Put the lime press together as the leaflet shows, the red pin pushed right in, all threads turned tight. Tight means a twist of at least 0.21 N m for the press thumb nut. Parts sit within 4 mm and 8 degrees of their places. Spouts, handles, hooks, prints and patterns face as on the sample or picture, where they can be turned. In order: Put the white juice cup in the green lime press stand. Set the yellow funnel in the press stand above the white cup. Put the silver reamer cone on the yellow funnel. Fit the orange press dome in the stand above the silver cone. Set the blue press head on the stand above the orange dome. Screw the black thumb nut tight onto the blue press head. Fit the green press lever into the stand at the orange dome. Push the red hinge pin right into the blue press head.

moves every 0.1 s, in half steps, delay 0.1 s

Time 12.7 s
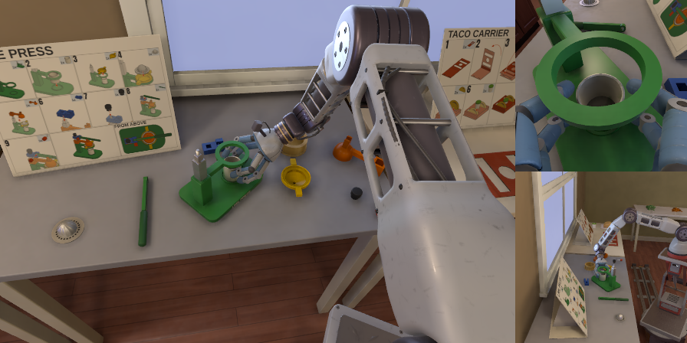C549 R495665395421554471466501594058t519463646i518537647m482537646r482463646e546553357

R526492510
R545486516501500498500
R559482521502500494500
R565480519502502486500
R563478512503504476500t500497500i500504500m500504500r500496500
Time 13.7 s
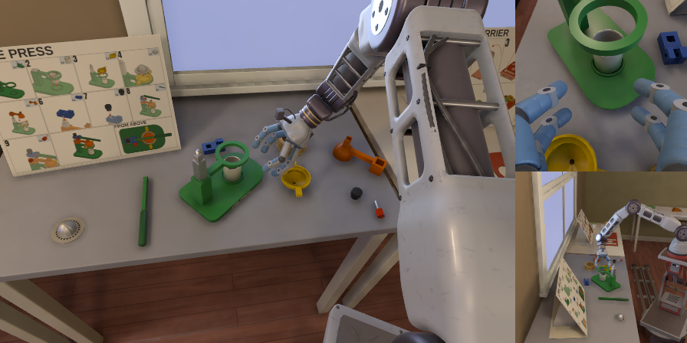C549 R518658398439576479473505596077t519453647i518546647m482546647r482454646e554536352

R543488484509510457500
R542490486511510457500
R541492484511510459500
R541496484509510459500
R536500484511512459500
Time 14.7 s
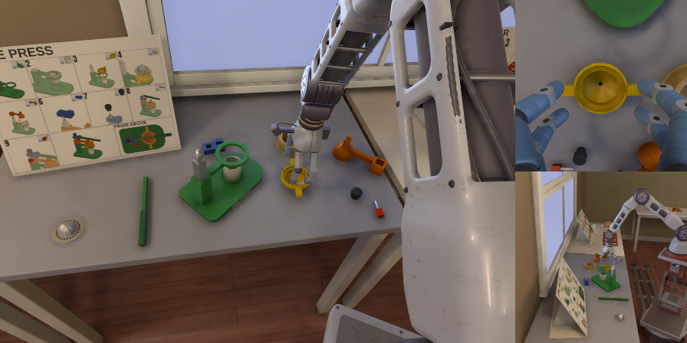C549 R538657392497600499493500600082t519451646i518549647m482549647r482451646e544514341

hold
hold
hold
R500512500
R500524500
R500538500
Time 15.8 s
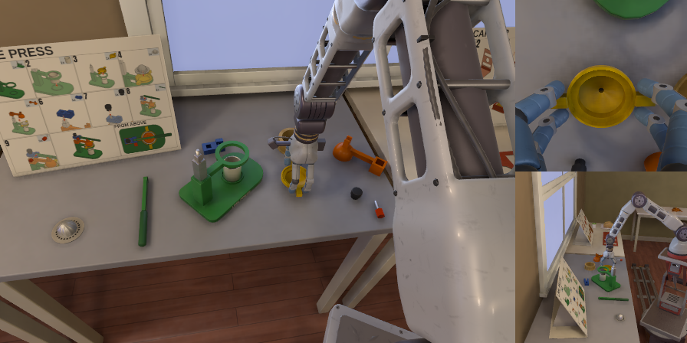C549 R538667391500600500493500600080t519452646i518548647m482548647r482452646e542521345

Ri500495500m500495500r500505500
R500504500t500502500i500495500m500495500r500505500
R500502500t500499500i500499500m500499500r500501500
Rt500506500i500492500m500492500r500509500
Rt500512499i500484498m500484498r500517498
Rt500516498i500478497m500478497r500523497
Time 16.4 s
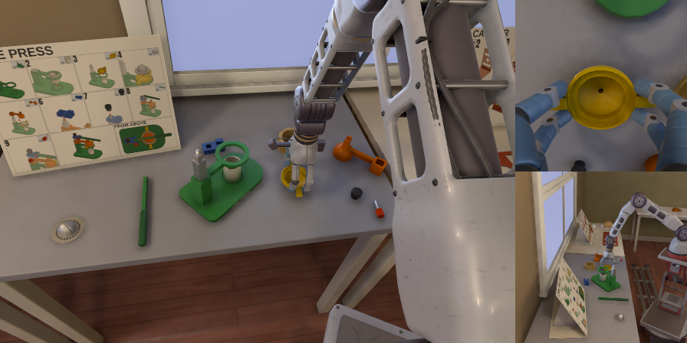C549 R538667391500600500493500600070t519457647i518543647m482543647r482457646e542522345

hold
R500494500500498500500
R497482501
R489458501500492500500
R477432501500484500500
R460412502500476500500
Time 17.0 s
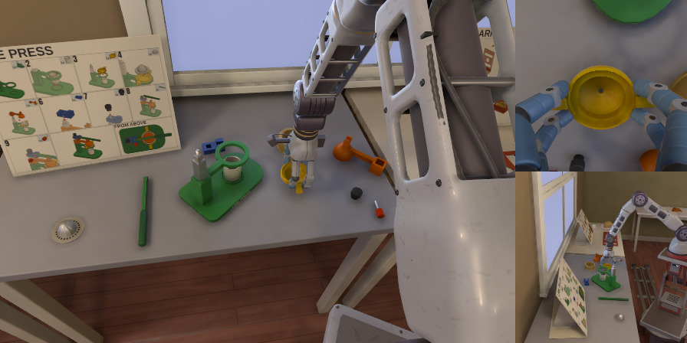C549 R537662391500600501490500599068t519458646i518542646m482542646r482458646e542519343

R440406504500470500500
R425408506500464500500
R415416504500460500500
R406430506498456499500
R397446507498452499500
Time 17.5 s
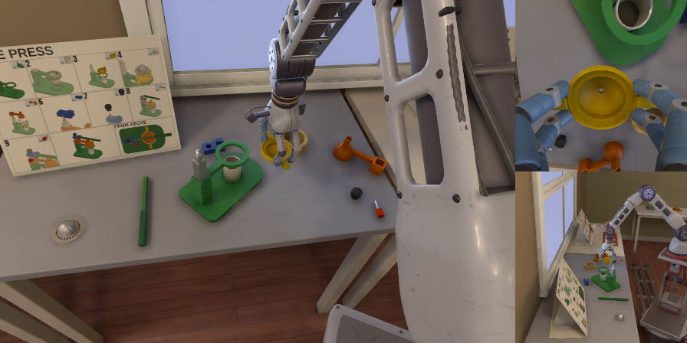C549 R520640392500600501461499592068t519458646i518542646m482542646r482458646e534506333

R395470507499450502500
R398494505499450502500
R417516505499456502500
R440524504500466500500
R470520503502480501500
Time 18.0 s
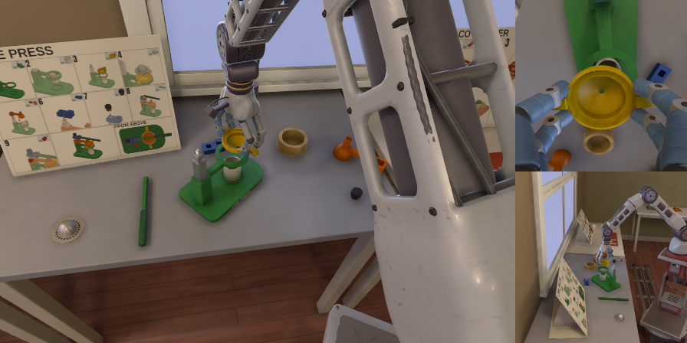C549 R496637394500600500428500569068t519458646i518542646m482542646r482458646e522507330

R487510500
hold
R500498500
hold
hold
R500506500
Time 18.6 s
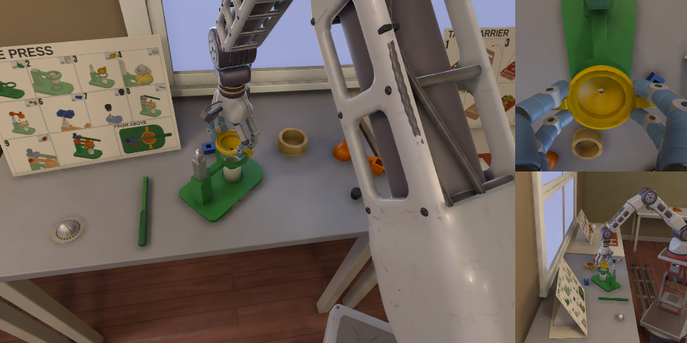C549 R494638394500600501424499565068t519458646i518542646m482542646r482458646e519509331

R500512500
R500520500
R500524500
R500526500
R500524500
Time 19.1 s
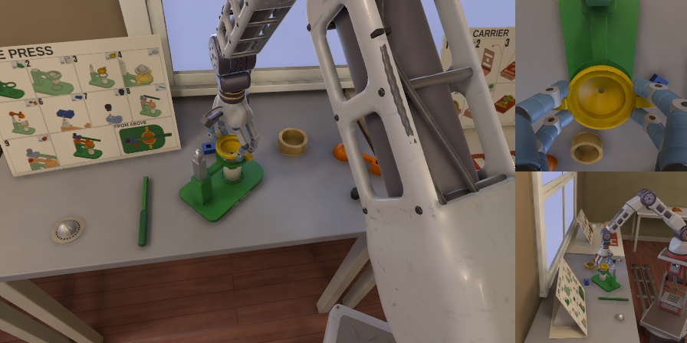C549 R494643394500600501424499565068t519458646i518542646m482542646r482458646e519511332

R500518500
R500514500t500510499i500484498m500484498r500516498
R500508500t500503500i500495500m500494500r500505500
R500506500t500499500i500501500m500501500r500499500
hold
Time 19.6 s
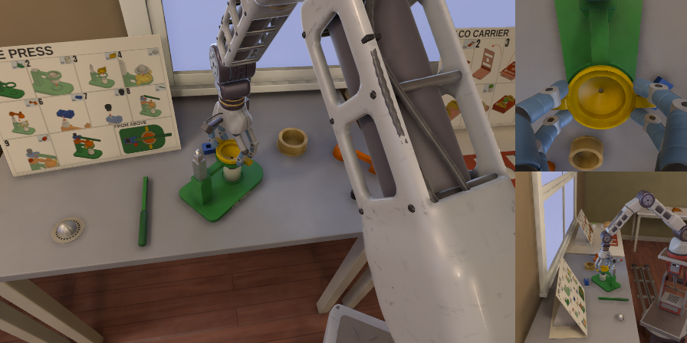C549 R494647394500600501424499565070t519457647i518543647m482543647r482457647e518514334

Ri500501500m500501500
Rt500499500r500499500
Rt500497500i500503500m500503500r500497500
Rt500494500i500506500m500506500r500494500
Ri500505500m500505500r500495500
Rt500498500i500502500m500502500r500497500
R500494500
R500482500
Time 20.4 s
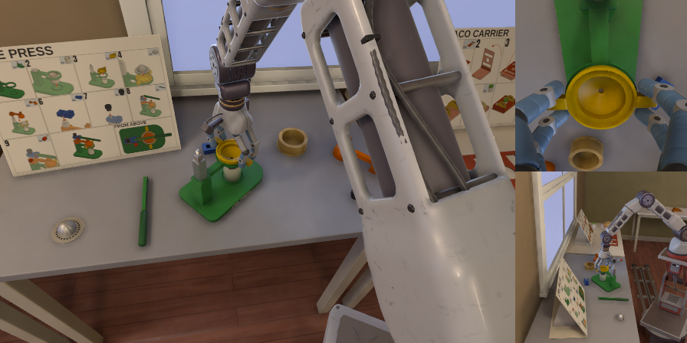C549 R494647394500600501424499565083t519451646i518549647m482549647r482451646e518514334

R493462502500502500500
R480444502500506500500
R457436503500514500500t500505500i500497500m500496500r500504500
R432442504500520500500t500508500i500493500m500493500r500507500
R409460503498524499500t500510500i500490500m500490500r500510500
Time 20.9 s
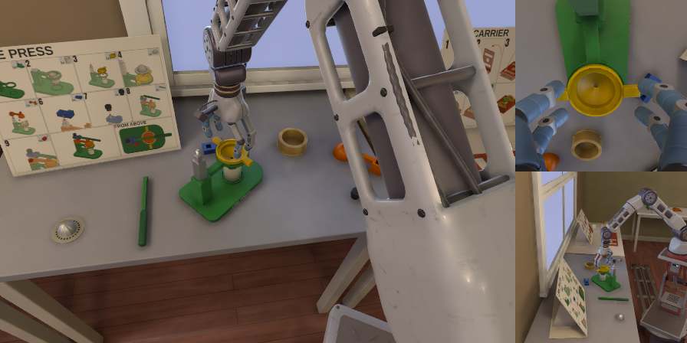C549 R490637395500600501427499568081t519452646i518549647m482549647r482451646e517509330

R393478500500526500500t500509500i500489500m500489500r500511500
R387496494500526500500t500509500i500489500m500489500r500512500
R387508485499526502500t500510500i500488500m500489500r500512500
R387516479499526502500i500492500m500493500r500507500
R390522471500526500500t500504499i500493499m500493499r500506499
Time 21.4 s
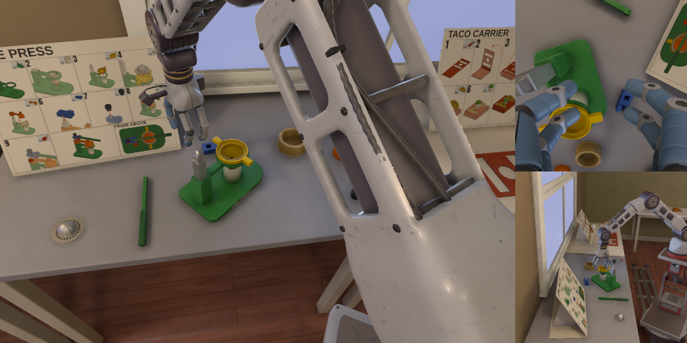C549 R464632394500600500443500582050t519467647i518533647m482533647r482467647e505514328

R391526466500526500500t500501500i500499500m500499500r500501500
R394530462499524502500t500503500i500497500m500497500r500503500
R398534457499524502500i500495500m500496500r500504500
R401536450500524500500t500508498i500487497m500487497r500513497
R404538445500526500500t500501500i500499500m500499500r500501500
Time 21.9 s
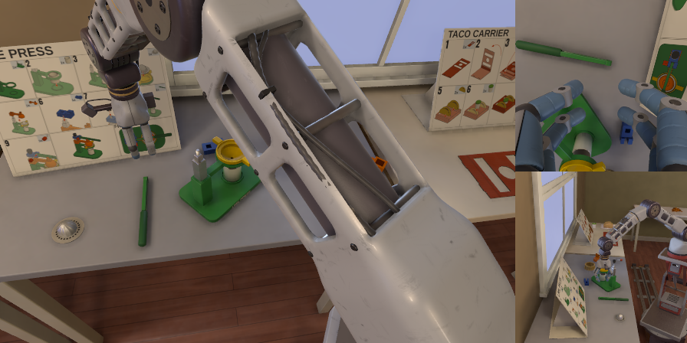C549 R437639385500600500463500593037t519473646i518526646m482527646r482473646e489526324

R407538441501526503500
R413542437499524502500
R417542432500524500500
R420544428500524500500
R425544424499524502500
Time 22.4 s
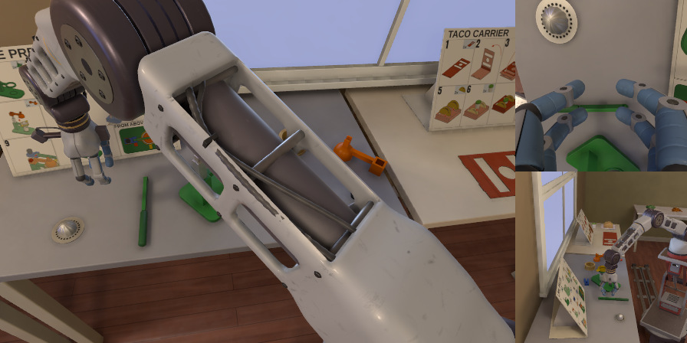C549 R414649370500600500484500599034t519475646i518525646m482525646r482475646e475537317

R432546424499524502500
R440550424500524500500
R452544434500522500500
R469534452500518500500
R483518474499512502500
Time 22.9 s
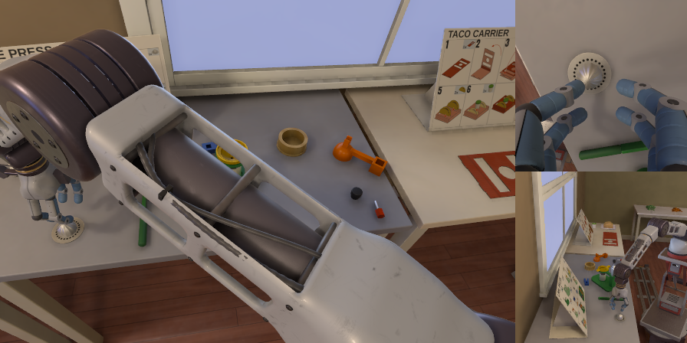C549 R398660352500600500505500600034t519475646i518525646m482526646r482475646e465547308

R493508489
R499502497
hold
R500500500
R500502500
R500512500
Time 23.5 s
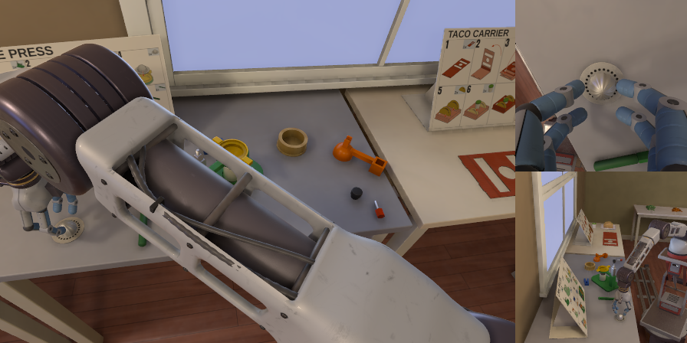C549 R395663348500600500510501599034t519475646i518525646m482526646r482475646e463548307

R500524500
R499536502
R499540502
R500534500
R500522500t500501500i500499500m500499500r500501500
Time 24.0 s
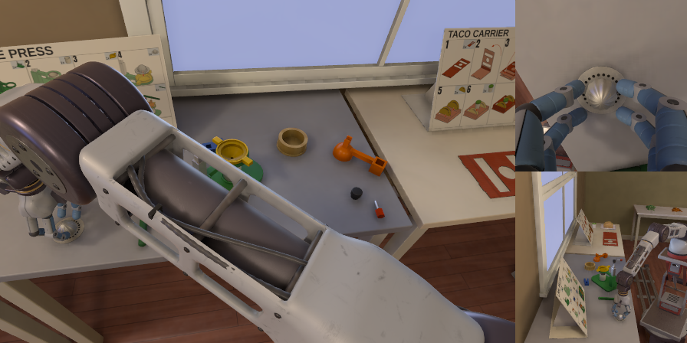C549 R395670349500600499510501599034t519475646i518525646m482526646r482475646e462553307

R500514500t500504500i500496500m500496500r500504500
hold
R500504500t500504500i500496500m500496500r500504500
Rt500504500i500496500m500496500r500504500
Rt500504500i500496500m500496500r500504500
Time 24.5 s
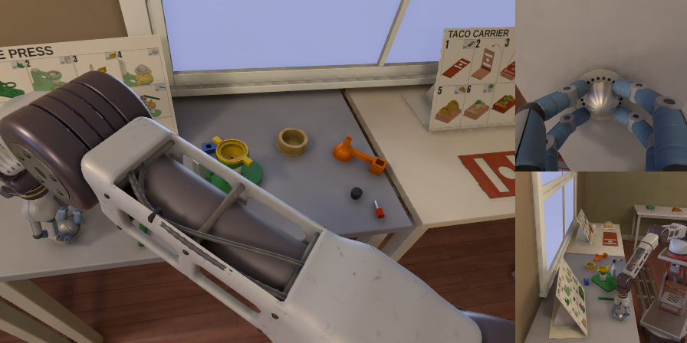C549 R395673349500600500510501599026t519479646i518521646m482521646r482479646e462556308

Rt500504500i500496500m500496500r500504500
Rt499500500i500499500m500499500r500501500
Rt500504499i500493498m500493498r500507498
Rt500508497i500487495m500486495r500513495
R502496501t500511496i500484494m500484494r500516494
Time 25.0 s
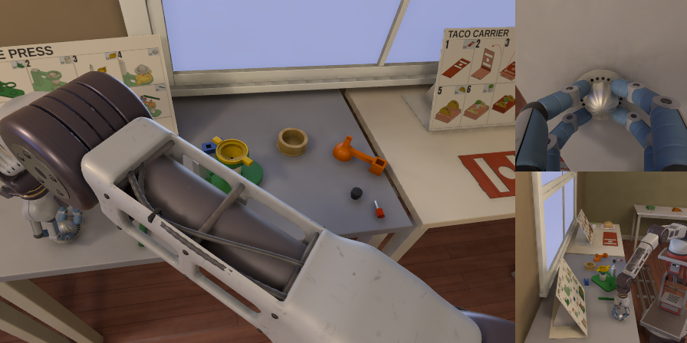C549 R395673348500600500510501599019t519482646i518518646m482518646r482482646e462556308

R505484506
R513466519500502500500
R523450539500504500500
R540442559500508500500
R558444575500510500500
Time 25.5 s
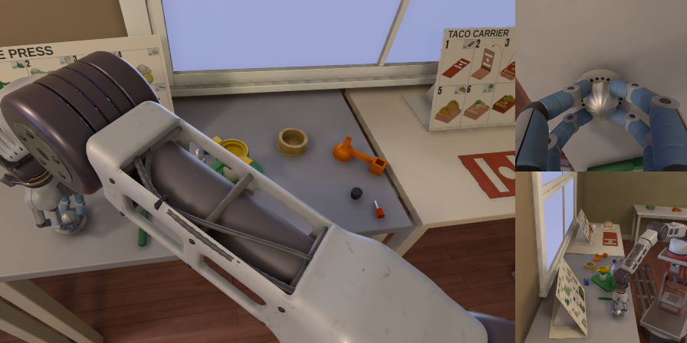C549 R399666354500600500512500599018t519483646i518517646m482517646r482482646e464551309

R571448581500510500500
R577452583501508498500
R582452578501508498500
R588454574500510500500
R592454567500510500500
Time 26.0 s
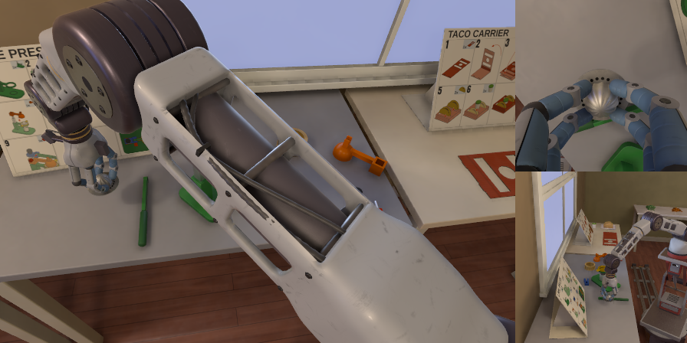C549 R417653373500600500520500598018t519483646i518517646m482517646r482482646e475540319

R595458564500508500500
R600458557501508498500
R603460552500510500500
R606462544500510500500
R609464541500510500500
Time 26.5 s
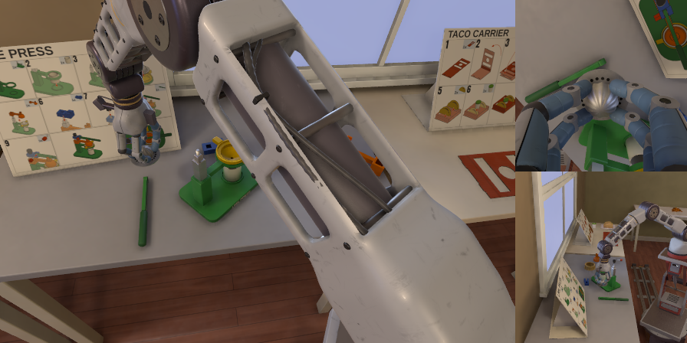C549 R445642389499600500529501596018t519483646i518517646m482517646r482482646e493525327

R613466534501508498500
R615470528501508498500
R617476520501510498500
R620482513500510500500
R616494505498510499500
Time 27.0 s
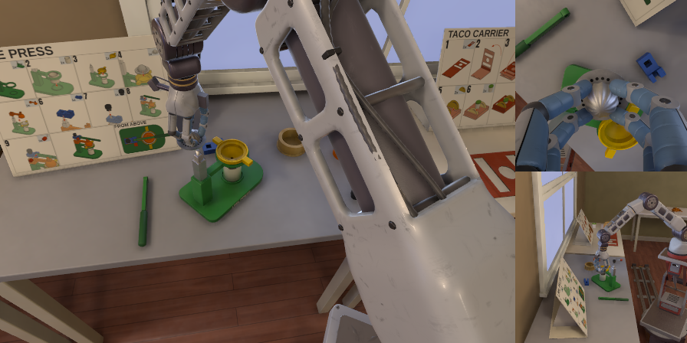C549 R471635395500600500536500593018t519483646i518517646m482517646r482482646e506515329

R607508500498510499500
R585520496501508498500
R559524493501506498500
R531518495
R513510500
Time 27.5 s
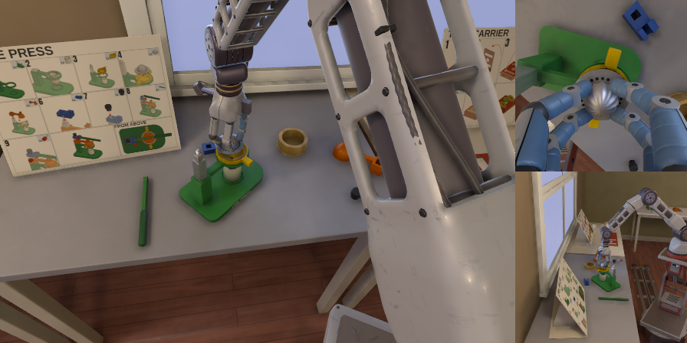C549 R493639394500600500542500591018t519483646i518517646m482517646r482482646e518510331

hold
hold
hold
R500504500
R500510500
R500518500
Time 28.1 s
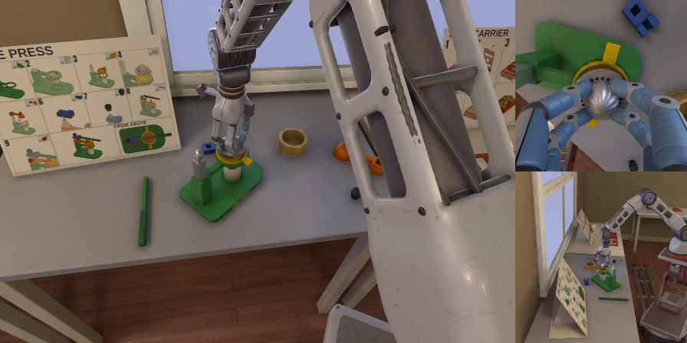C549 R494639394500600500542500591018t519483646i518517646m482517646r482482646e519510332

R498520499
R500518500
R500514500t500507497i500489496m500490496r500511496
R500508500t500502499i500496499m500497499r500504499
Rt500499500i500501500m500501500r500499500
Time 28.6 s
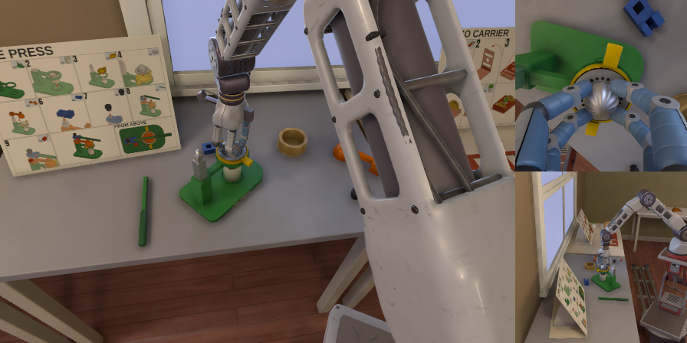C549 R494644394500600500542500591018t519483646i518517646m482517646r482482646e518513333

R500500500
Rt500499500i500501500
Rm500501500r500499500
R500500500t500497500i500503500m500503500r500497500
Rt500496500i500504500m500504500r500496500
hold
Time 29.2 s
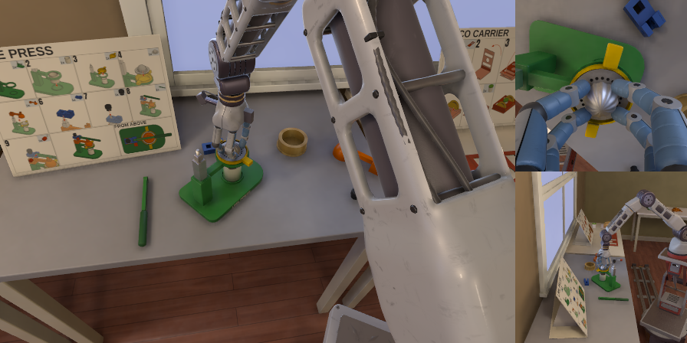C549 R493644394500600500542500591023t519480646i518520646m482520646r482479646e518513333

R500494500
R500484500
R506466502500502500500i500501500
R518450504t499499500
R539444508500502500500t499503500i500497500m500497500r500503500
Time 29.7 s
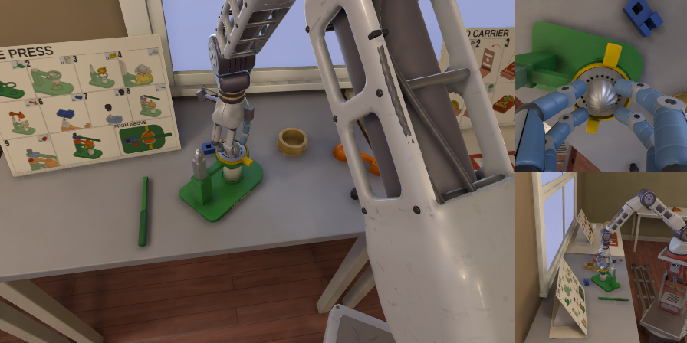C549 R494641395500600500542500591030t519477646i518523646m482523646r482476646e519511332

R565452514500504500500t500502500
R586468519500506500500t500506499i500491498m500492498r500509498
R600486521t500501500i500499500m500499500r500501500
R608502522500504500500t500502500i500497500m500497500r500503500
R610510522500506500500t500499501i500502501m500502501r500498501
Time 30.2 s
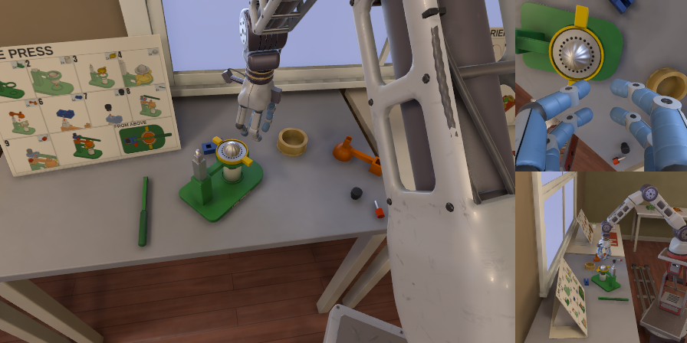C549 R510631398500600500545500589020t518481646i518518645m482518645r482482645e529505330

R608514522
R608520524500504500500
R608524524500504500500
R608526524501506498500
R606526523
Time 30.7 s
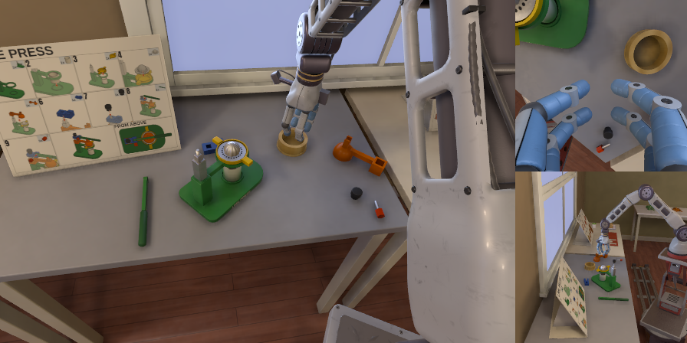C549 R538635404499600500549501587023t518480647i518519646m482519646r482481646e544507335

R607528521501504498500
R604530522500504500500
R604532522500504500500
R604534522500504500500
R605538521501504498500
